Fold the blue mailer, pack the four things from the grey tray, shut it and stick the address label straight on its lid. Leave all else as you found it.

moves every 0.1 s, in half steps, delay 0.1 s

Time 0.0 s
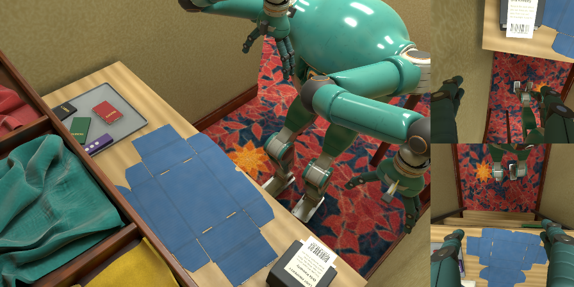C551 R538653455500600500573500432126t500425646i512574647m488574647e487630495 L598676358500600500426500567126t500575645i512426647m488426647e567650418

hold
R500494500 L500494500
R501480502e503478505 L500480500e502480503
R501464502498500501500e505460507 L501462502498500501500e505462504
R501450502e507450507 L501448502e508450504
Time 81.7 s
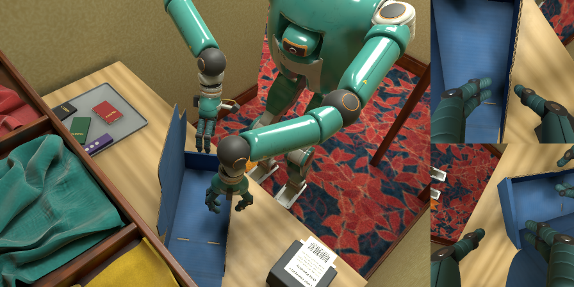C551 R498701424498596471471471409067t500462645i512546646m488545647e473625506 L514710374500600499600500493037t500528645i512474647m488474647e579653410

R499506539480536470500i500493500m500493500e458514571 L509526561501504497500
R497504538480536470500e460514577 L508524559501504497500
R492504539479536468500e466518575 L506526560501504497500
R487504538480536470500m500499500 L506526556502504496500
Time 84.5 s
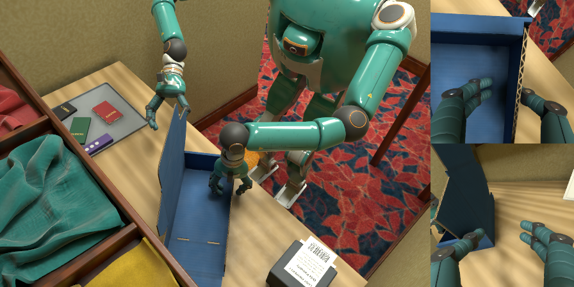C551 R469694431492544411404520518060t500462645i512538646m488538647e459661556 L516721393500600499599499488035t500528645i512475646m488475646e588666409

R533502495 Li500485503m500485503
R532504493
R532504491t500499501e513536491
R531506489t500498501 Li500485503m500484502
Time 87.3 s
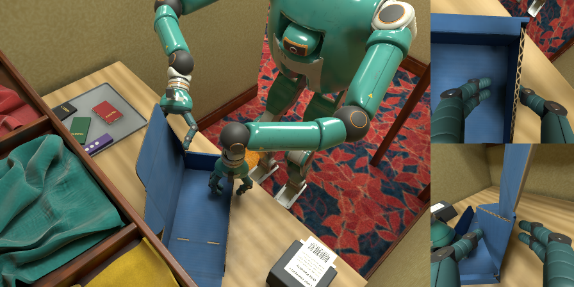C551 R473687408491543410401505513059t500459645i512535646m488535647e463663533 L516721392500600499599500488037t500528645i512474646m488473647e588666408

R502504496i500495500m500495500 Lm500490503
R503504493i500495500m500495500
R503504493i500495500m500495500
R503502493i500495500m500495500
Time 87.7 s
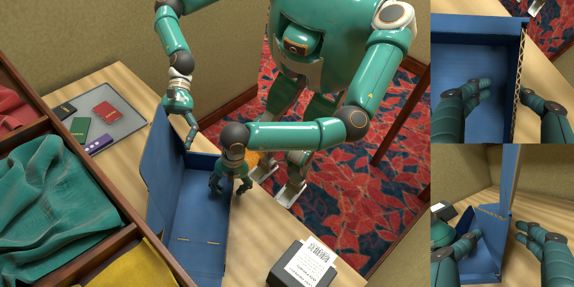C551 R474687408491543410401505513054t500458645i512530646m488529647e463663532 L516721392500600498599500488037t500528645i512474646m488473647e588666408

R503502493i500495500m500495500
R503502493500498500500i500495500m500495500 Li500481503m500490503
R504504495i500495500m500495500
R504504495i500495500m500495500
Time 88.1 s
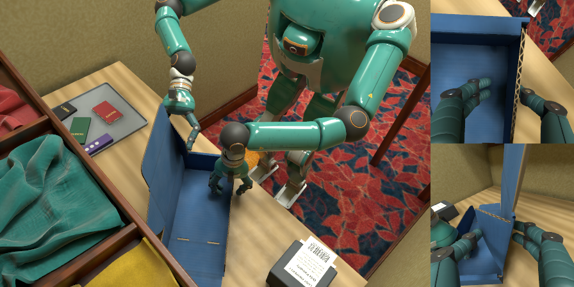C551 R475687407491543410401505512048t500459645i512524646m488524647e464663532 L516721392500600498599500488037t500528645i512474646m488473647e588666408

Ri500495500m500495500 Lm500491503
R501502494i500495500m500495500
R503502493i500495500m500495500
R503502493i500495500m500495500 Li500482503
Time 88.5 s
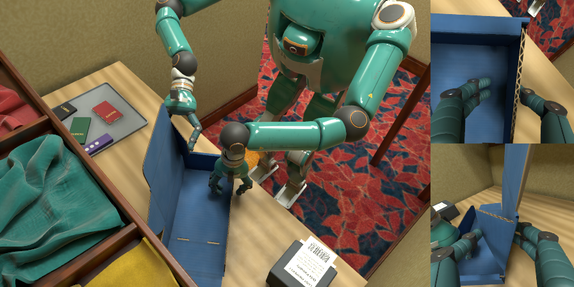C551 R476687407491543410401505512043t500459645i512518646m488518647e464664531 L516721392500600498599500488038t500528645i512473647m488473647e588666408

R502504496i500495500m500495500
Ri500501500m500494500
Rt500504500i500499499m500498499
Rt500508499i500496498m500496497
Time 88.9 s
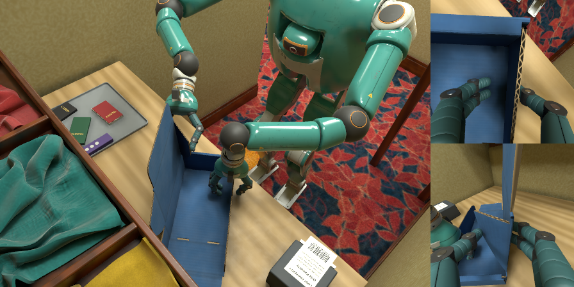C551 R477687407491543410401505512040t500458645i512516647m488514648e464664531 L516721392500600498599500488038t500528645i512473647m488473647e588666408

Rt500513498i500492497m500493496
Rm500492497
R498502497t500509499i500491498m500490497 Li500483503
Rt500506499i500492498m500490497 Lm500491502
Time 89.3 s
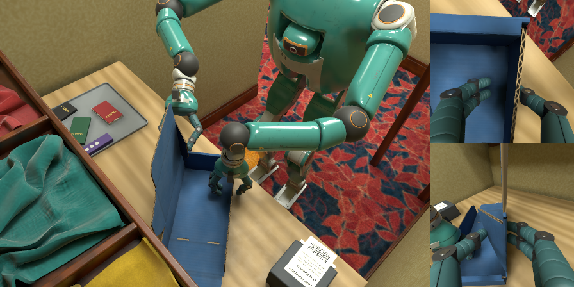C551 R477687406491543410401505512027t500468644i512512645m488511645e464664531 L516721392500600499599500488038t500528645i512473647m488473647e588666408

Rt500506500i500492499m500490498
Rt500506499
Rt500507499i500495499m500493498
Rt500507499i500495499m500492498
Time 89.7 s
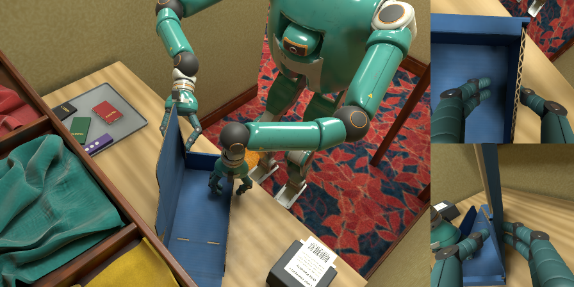C551 R477687406491543410401505512017t500471644i512506645m488506645e464664531 L516721392500600499599500488038t500528645i512473647m488473647e588666408

Rt500507499i500495499
Rt500506499i500494499m500492498
Rt500506499i500494499m500491497
Rt500502500i500497500m500494498
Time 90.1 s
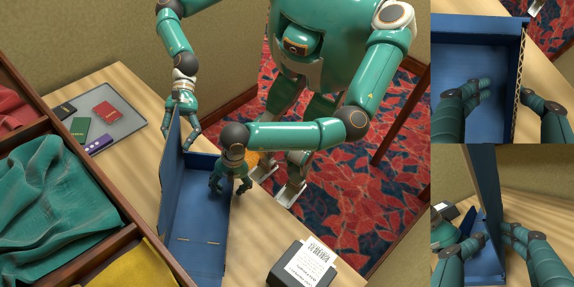C551 R477687406491543410401505512010t500476644i512502645m488503645e464664531 L516721392500600499599500488038t500528645i512473647m488473647e588666408

Rt500503500m500494499 Li500484503
Ri500498500 Lt500499501i500489503m500495502
Rt500502499i500499499m500498499 Lt500497500i500499501m500501500
Rt500500499i500500499m500501499 Lt500490497i500508498m500508498
Rt500498500i500502500m500502499 Lt500482494i500514496m500514496
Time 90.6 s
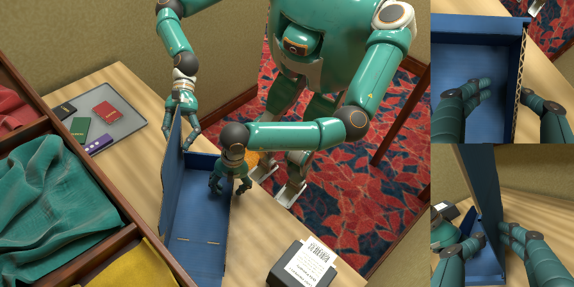C551 R477687406491543410401505512008t500476645i512500645m488501646e464664531 L516721393500600499599500488036t500527646i512474646m488474646e588666408

Rt500497500i500504500m500504500 Lm500513497
Rt500496500i500505500m500504500 Lt500491497i500508499m500508499
Rt500490500i500517500m500517500 L504520499t500498500i500500502m500500502
Rt500486501i500526501m500523501 Lt500502501i500495503m500495503
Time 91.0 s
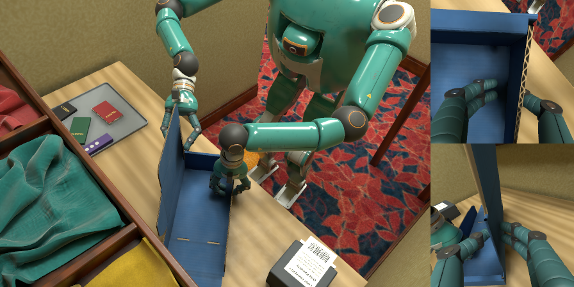C551 R477687406491543410401505512016t500472644i512504645m488505646e464664531 L516722392501600499599499489016t500518643i512485642m488486643e588666409

Rt500486501i500521502 Lt500503501i500494503m500493503
Rt500489501 Lt500501501i500495503m500495503
Rt500494500i500504501
Ri500501500 Lt500502501i500493504m500492504
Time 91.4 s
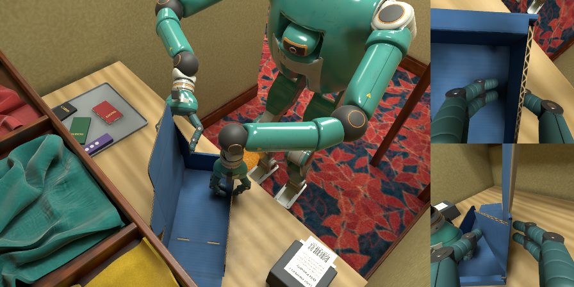C551 R477687406491543410401505512053t500457645i512527647m488526647e464664531 L516722393501600499599499489018t500521644i512485643m488486643e588666409

Rt500501500 Li500492504
Rt500502500 Lm500491504
Rt500503500 Lt500503501i500490504m500489504
Rt500504500 Lt500503501i500488505m500487505
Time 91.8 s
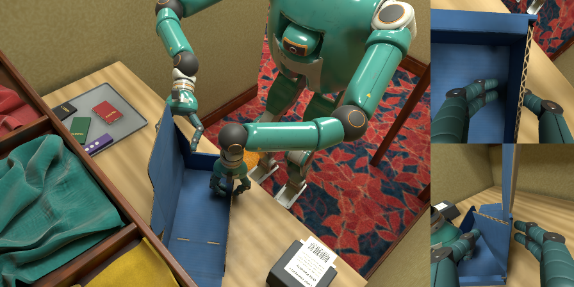C551 R477687406491543410401505512056t500455645i512528647m488528647e464664531 L516722392501600499599499489020t500523645i512485643m488486643e588666409

Rt500504500 Lt500504501i500486505m500485505
Rt500505500 Li500485505m500483505
Lt500501500i500484505m500482505
Rt500504500 L497502499500500500500i500482506m500481505
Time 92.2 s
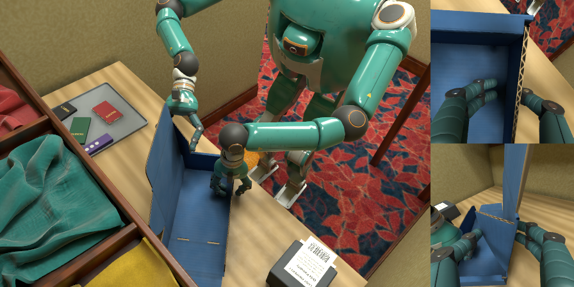C551 R477687406491543410401505512052t500459645i512528647m488528647e464664531 L516722392501600499599498489025t500526646i512483644m488484644e588666409

L496502498i500481505m500480505
Lt500499500i500485504m500484503
Li500489502
Lm500493502
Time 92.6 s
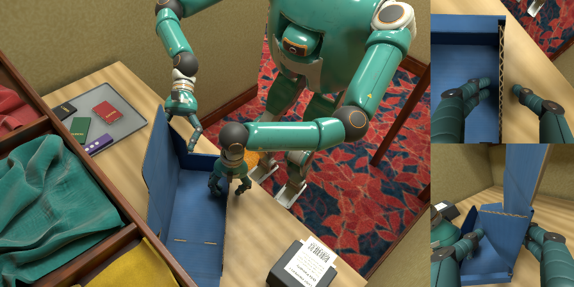C551 R477687406491543410401505512050t500461645i512528647m488528647e464664531 L516721392501600498599499489037t500525646i512472648m488470648e588666408

Rt500510499i500493499m500493499 Li500493501m500496501
R499500498t500520496i500485496m500485496 L499518503501500497500i500494501m500498501
Rt500529492i500478493m500478493 L501530504501500494500i500496501m500499500
R500500500t500519494i500483494m500483494 L501536504i500497501m500501500
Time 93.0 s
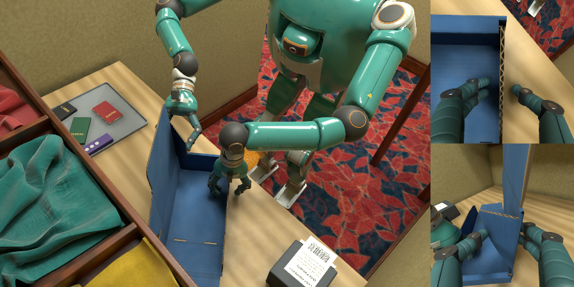C551 R477687406491543410401505512031t500473644i512521645m488521645e464664531 L515721392500600498599499489037t500525646i512471648m488469648e588666408

Rt500510498i500489498m500487497 Li500497501m500501500
R503502505501502497500t500499502i500497501m500494500 L507534503i500496502m500500501
R512502521501506497500t500496503i500500503m500498502 L509534503502500492500i500496502m500501501
R518504534501508497500t500496502 Lm500501502
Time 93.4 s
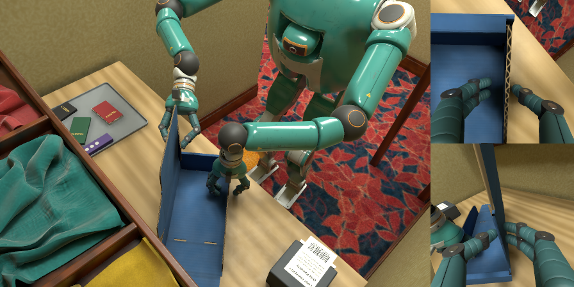C551 R478687407491543410401506513011t500483642i512510643m488512644e464664531 L514721392499600499599500489034t500525646i512475646m488473646e587666409

R520508537501508494500t500496502i500502502m500499501 L509532503i500496503
R517512537501506490500i500502502 Lm500502502
R510514537499504488500t500498501i500501501e495512537 Li500496503m500503502
R503514544499502491500e492504546 L509528503i500496503
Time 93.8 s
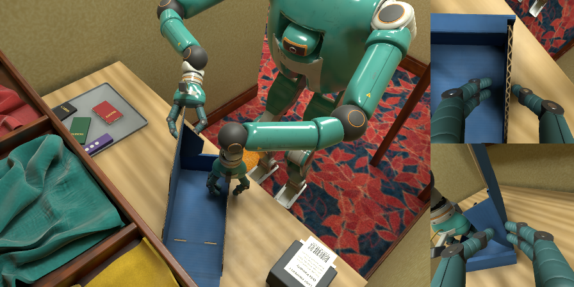C551 R482689416488544411402511518018t500478644i512513646m488513646e465669537 L514721392499600499599500489033t500525646i512475646m488473647e587666409

R503512558500500493500t500500501i500508500m500508501 L507516503m500503502
R504504572t500493501i500515500m500516501 L505506504m500504501
R506496570501500497500 L502500503500498493500i500497501m500505500
R504496538 L501500502
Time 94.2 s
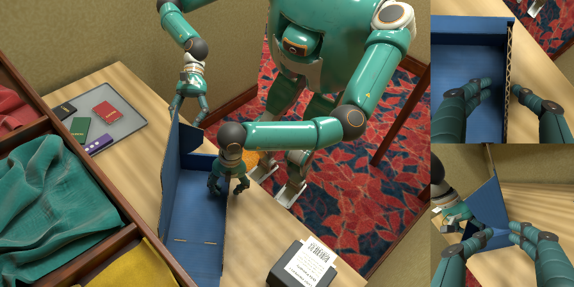C551 R483690430490544411403515518030t500475645i512522646m488521647e463670549 L515721392502600499599498489034t500525646i512474648m488474648e587665409

Rt500498500 Li500499500m500502499
R499502498 Lm500500499
Li500501499m500499499
R500500500 L500500500
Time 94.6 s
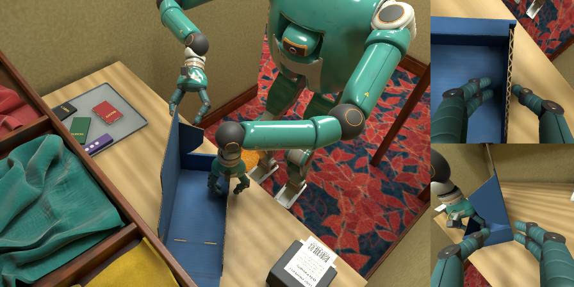C551 R483689433490544411403515519040t500471646i512528646m488528647e462669554 L515721393503600499599497490032t500525646i512473648m488478647e586665409

R502500511 L500494500i500502499
R504498531 L500484500i500502499
R503482551 L504474499501500502500
R504456564 L509468499
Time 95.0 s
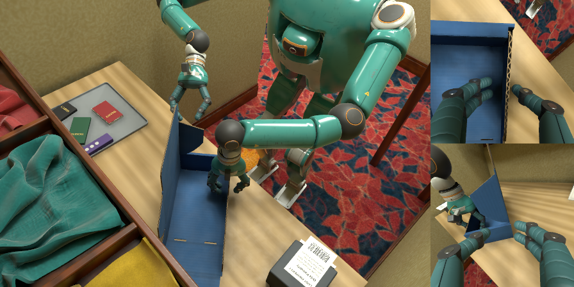C551 R484688437490544411403515519040t500471646i512528646m488528647e462669557 L515718393503600499599497490032t500525646i512475647m488477647e586664409

R506458553 L513464498499500503500
R504482524 L516464499499500503500
L513476498
hold
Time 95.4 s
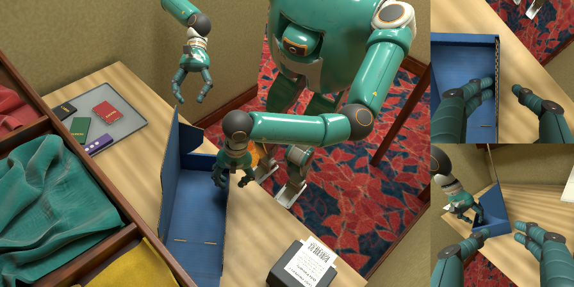C551 R485682446490544411403515518040t500471646i512528646m488528647e461662566 L518710392501600499599499490032t500525646i512476647m488477647e589662406

L500498500
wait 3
R500500500
L499502503
hold
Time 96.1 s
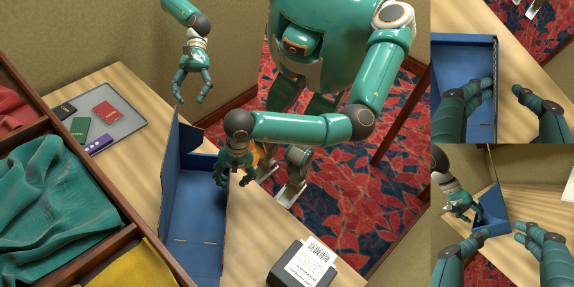C551 R485682446490544411403515518040t500471646i512528646m488528647e461662566 L518709392501600499599499490032t500525646i512476647m488477647e590661406

R501500502
hold
hold
hold
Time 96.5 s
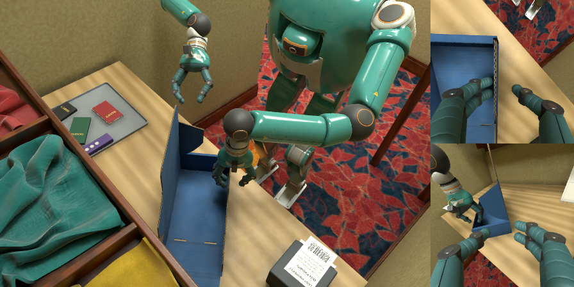C551 R485681446490544411403515518040t500471646i512528646m488528647e461662566 L518710392501600499599499490032t500525646i512476647m488477647e590662406

R502502499501500502500e501506497
R502504499506496506500e500504493
R506504501514494510500
R509504503520490516500e495484477
R515508505526484521500e493484471
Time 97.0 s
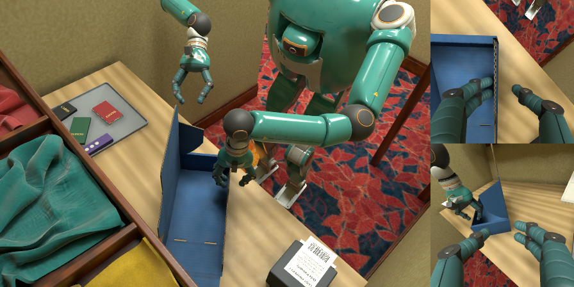C551 R485682446490548413402511517040t500471646i512528646m488528647e460662564 L518710392501600499599499490032t500525646i512476647m488477647e590662406

R521512510533478524500e491478465
R528510520539470527500e491470461
R533506528544462531500e490462456
R538506540547454531500e492458455
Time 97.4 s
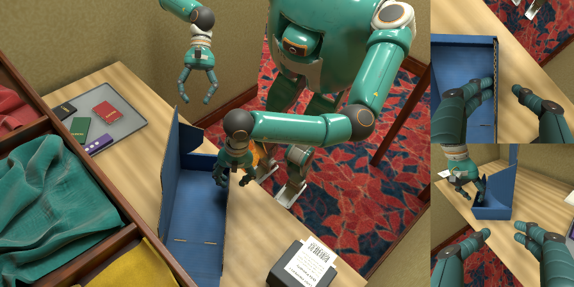C551 R490684449493566425400491501040t500471646i512528646m488528647e459657557 L518710392501600499599499490032t500525646i512476647m488477647e590662406

R540500550549446530500e493456457
R541494559550440529500e496454457
R539486566548436526500
R535480571546434522500
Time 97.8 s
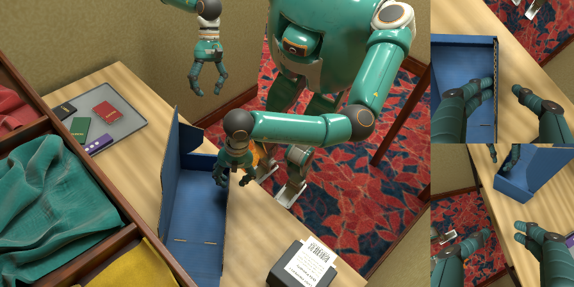C551 R499685460500588452413476457040t500471646i512528646m488528647e457648548 L518710392501600499599499490032t500525646i512476647m488477647e590662406

R529478572544434519500
R522474567539440515500
R516474557534448511500e504462473
R510476548529456507500e505466478
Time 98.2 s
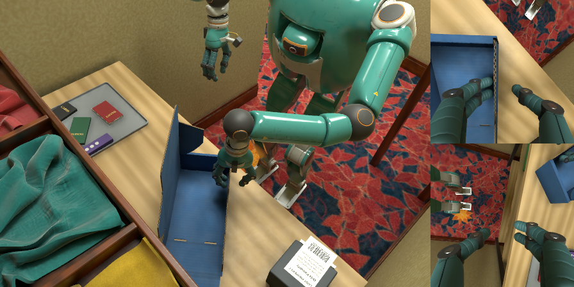C551 R505680476502598483447486416040t500471646i512528646m488528647e457639541 L518710392501600499599499490032t500525646i512476647m488477647e590662406

R506480534522468505500e502480484
R504488521514482503500e502486489
R503494508506492501500e501494494 L500498500
hold
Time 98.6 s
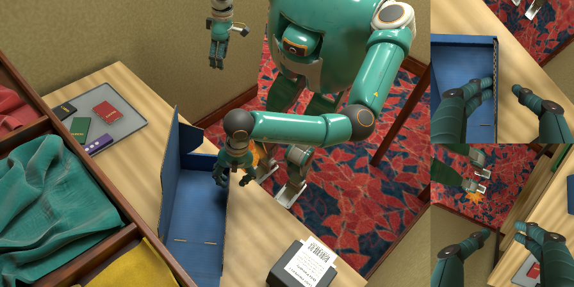C551 R507676484500600500470500404040t500471646i512528646m488528647e458633538 L518710392501600499599499490032t500525646i512476647m488477647e590662406

hold
hold
Lt500494500i500505500m500505500
hold
